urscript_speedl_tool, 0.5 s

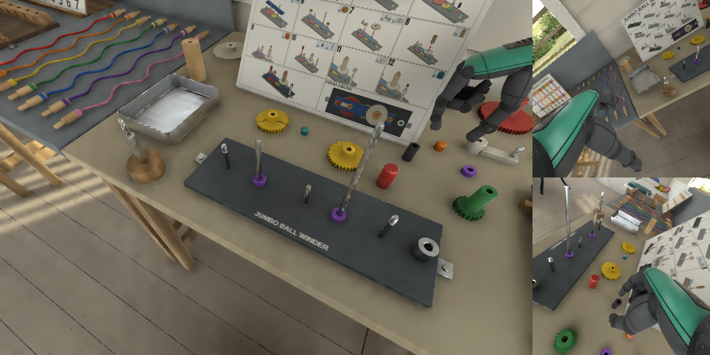R 290 255 295, -12 97 -21, -87 0 49, 21, tips 15 22 125, 15 72 126, 6 44 74, -10 41 65, -22 39 59. L -448 51 204, 9 100 -4, -44 1 -90, 96, tips 15 12 123, 21 -106 124, 4 -106 125, -13 -107 122, -28 -104 102. Base. Head 0 34. Camera 356, 0 79 61, 100 0 0

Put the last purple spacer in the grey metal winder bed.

speedl(in_tool([-0.081, -0.118, 0.073, 0.00, -0.06, -0.01]), a=5) # right
rq_move(198) # right
set_thumb([0.000, 0.000, 0.000]) # right
set_index([0.000, 0.000, 0.000]) # right
set_middle([0.000, 0.000, 0.000]) # right
set_ring([0.000, 0.000, 0.000]) # right
set_little([0.000, 0.000, 0.000]) # right
speedl(in_tool([0.000, 0.000, 0.000, 0.00, 0.00, 0.00]), a=5) # left
rq_move(0) # left
set_thumb([0.000, 0.000, 0.000]) # left
set_index([0.000, 0.000, 0.000]) # left
set_middle([0.000, 0.000, 0.000]) # left
set_ring([0.000, 0.000, 0.000]) # left
set_little([0.000, 0.000, 0.000]) # left
set_base([0.000, 0.000, 0.000])
set_head([0.00, 0.00])
